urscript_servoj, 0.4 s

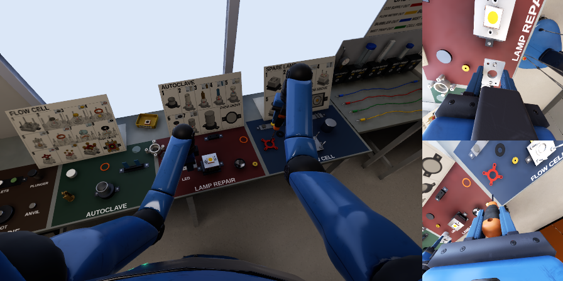R joints 3 42 69 0 -111 -169, 660 -246 272, 0 0 -100, -24 -97 0, 32. L joints -11 16 83 0 -99 -61, 526 125 110, 0 0 -100, -95 -30 0, 42. Torso joints 845. Base. Camera 101 5 910, 57 3 -82, 6 -100 0
servoj([0.0542, 0.7400, 1.1963, 0.0031, -1.9370, -2.9549]) # right
rq_move(169) # right
servoj([-0.1990, 0.2780, 1.4486, 0.0037, -1.7241, -1.0669]) # left
rq_move(142) # left
set_torso([0.845])
set_base([0.000, 0.000, 0.0000])

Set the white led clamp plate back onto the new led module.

servoj([0.0535, 0.7378, 1.2029, 0.0028, -1.9404, -2.9543]) # right
rq_move(254) # right
servoj([-0.3259, 0.4532, 1.2267, 0.0053, -1.6797, -0.9402]) # left
rq_move(153) # left
